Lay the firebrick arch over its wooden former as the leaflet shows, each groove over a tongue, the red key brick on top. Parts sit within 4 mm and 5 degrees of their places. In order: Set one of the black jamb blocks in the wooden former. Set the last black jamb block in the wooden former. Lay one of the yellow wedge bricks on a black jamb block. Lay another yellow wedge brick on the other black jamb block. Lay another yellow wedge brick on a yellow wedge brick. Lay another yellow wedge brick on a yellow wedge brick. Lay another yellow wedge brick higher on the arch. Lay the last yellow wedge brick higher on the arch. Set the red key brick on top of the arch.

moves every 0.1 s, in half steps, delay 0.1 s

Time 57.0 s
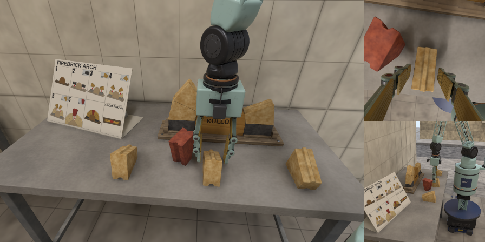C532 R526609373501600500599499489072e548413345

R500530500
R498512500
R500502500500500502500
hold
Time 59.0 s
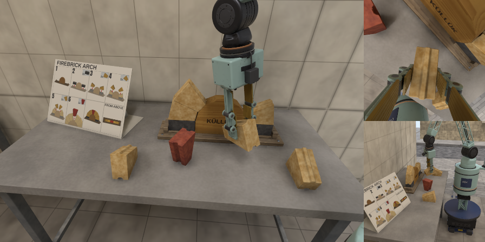C532 R552587389521598496581484556054e567404339

R555442548494462485500
R553444550491462487500
R548448554489462487500
R544454557489462487500
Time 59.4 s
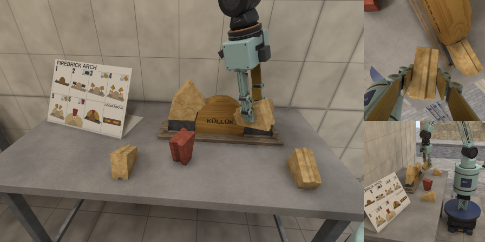C532 R562577398528596496565484574054e571402338

R535462562489462487500
R529468566487462487500
R520478571487462489500
R514486574487462489500
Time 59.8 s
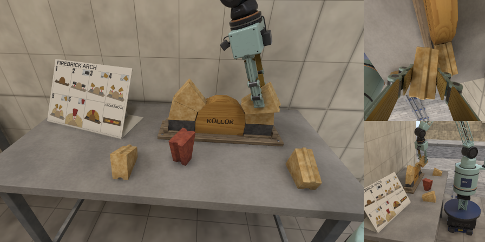C532 R569571410536593495542489590054e573404342

R506496571487462491500
R501502568487462493500
R496506554490470495500
R496504538494478497500
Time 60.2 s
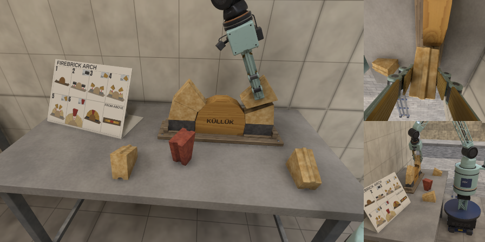C532 R571571425542590494515499599054e569411354

R496502520
hold
hold
hold
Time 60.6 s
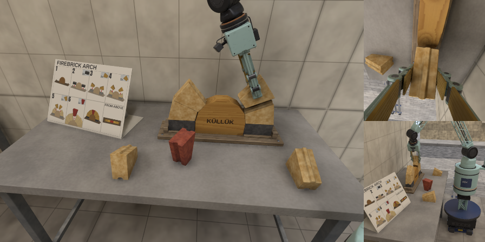C532 R570572428543590496510499600054e568411356

hold
R500504500
R500514498
R500520498
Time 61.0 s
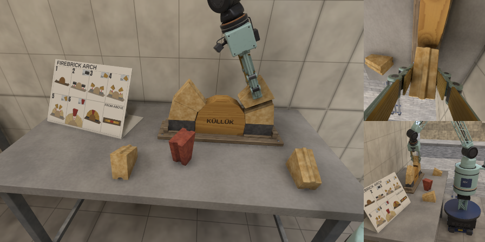C532 R570573428543590496510499600054e568412356

R498518500
R498514500
R500510500
R500504500
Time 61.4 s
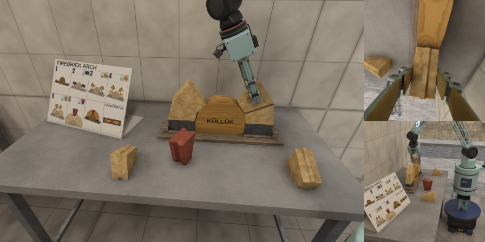C532 R570578427543590496510500600054e566414359

R500506500500500500530
hold
hold
hold
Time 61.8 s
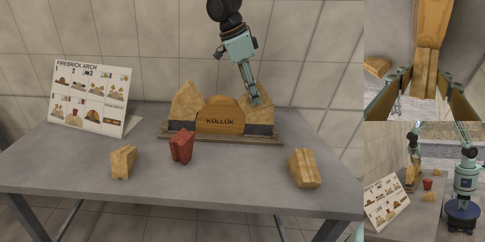C532 R570579427543590496510500599073e566414360

hold
hold
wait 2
R510482501502508502500
R520462502504518502500
